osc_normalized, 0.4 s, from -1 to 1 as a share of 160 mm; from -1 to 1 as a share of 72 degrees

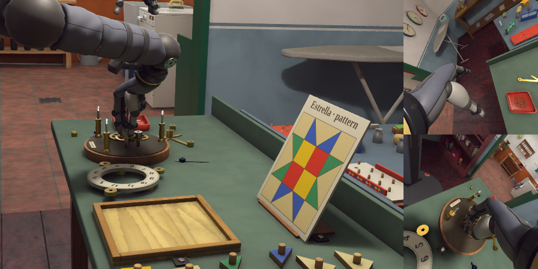R 443 -342 872, 1 3 -100, -8 100 3, 12, tips 15 32 125, 25 58 126, 6 59 126, -10 43 56, -22 42 51. L 630 -25 1109, 0 0 -100, -100 0 0, 96, tips 15 12 123, 21 -106 124, 4 -106 125, -13 -107 122, -28 -104 102. Base. Camera -137 -1465 1230, 55 79 -28, 83 -56 5

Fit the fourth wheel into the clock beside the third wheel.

[-0.001, 0.002, 0.148, 0.000, 0.000, 0.000, 0.41, -0.001, -0.046, 0.001, 0.001, 0.065, 0.000, 0.000, 0.059, 0.001, 0.002, -0.009, 0.014, -0.003, -0.001, 0.009, 0.000, 0.000, 0.000, 0.000, 0.000, 0.000, -1.00, 0.000, 0.000, 0.000, 0.000, 0.000, 0.000, 0.000, 0.000, 0.000, 0.000, 0.000, 0.000, 0.000, 0.000, 0.000, 0.000, 0.000, 0.000]
